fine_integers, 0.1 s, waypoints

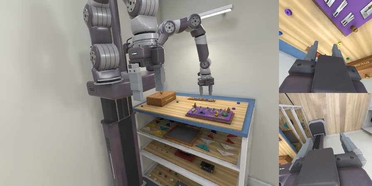R 332 -246 315, 0 0 -100, 0 -100 0, 94. L 284 474 116, -2 14 -99, -85 -53 -6, 50. Base. Camera 567 -549 405, -66 72 -23, 75 65 -11
33217,-24610,31462,-31401,0,43,9400,28370,47350,11568,-26457,14639,1384,4981,0,0,0

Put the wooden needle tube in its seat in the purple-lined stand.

33181,-24689,31458,-31410,0,16,9400,25139,49815,11545,-27237,13323,1431,4980,2,-19,0
